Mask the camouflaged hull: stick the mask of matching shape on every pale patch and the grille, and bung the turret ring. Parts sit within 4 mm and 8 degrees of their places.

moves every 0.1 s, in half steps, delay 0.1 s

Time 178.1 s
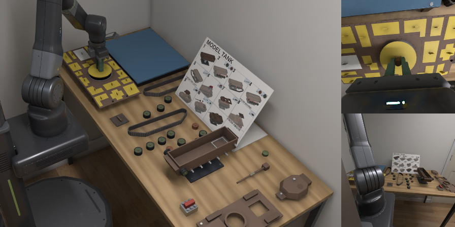C543 R432804644500600500555500417017e404667603

hold
hold
R503500495
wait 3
R502502496
R503506495
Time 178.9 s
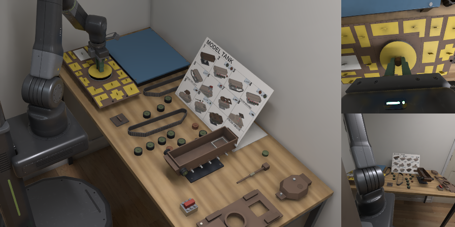C543 R432804644500600500555500417017e404667603

R500510496
R499512497
R501512498
R501510498
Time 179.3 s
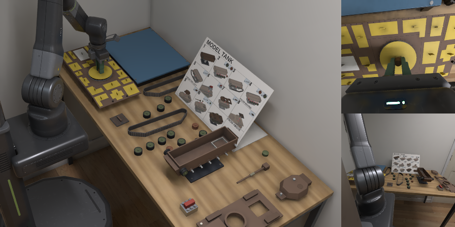C543 R432806643500600500555500417017e405668605

R501510498
R501514498
R502516496
R502514496
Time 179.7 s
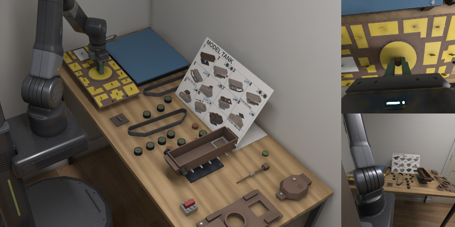C543 R432808644501600500556500417017e405669607

R502510496
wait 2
R502508496500502500540
R502504496500502500540
R502502496498500499540
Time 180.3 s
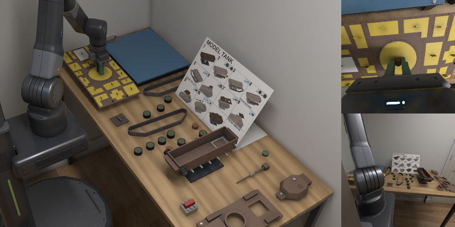C543 R432808644500600501555500417017e405669607

R502498496498500499540
R499496497500500500540
R498494499502500501540
R501490498500500500540
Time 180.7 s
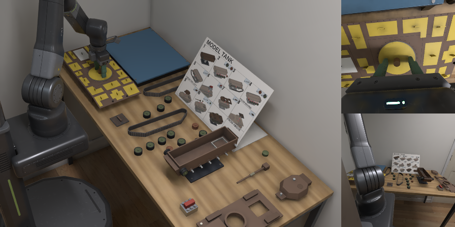C543 R432808643500600500555500417057e405669606

R501478498500500500540
R498450499500500500540
R495422497500500500522
R485398495
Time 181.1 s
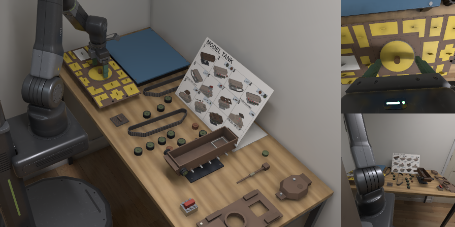C543 R432800644500600500555500417097e403664598

R476384495
R469376496
R469378496
R475392497
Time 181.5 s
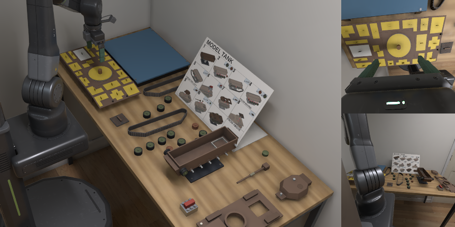C543 R427775643500600500555500417110e396657576

R486410498
R492440498
R498468499
R500488500
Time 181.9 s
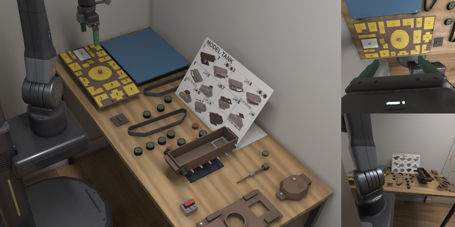C543 R424759642500600500556500417110e394656567

hold
hold
hold
hold
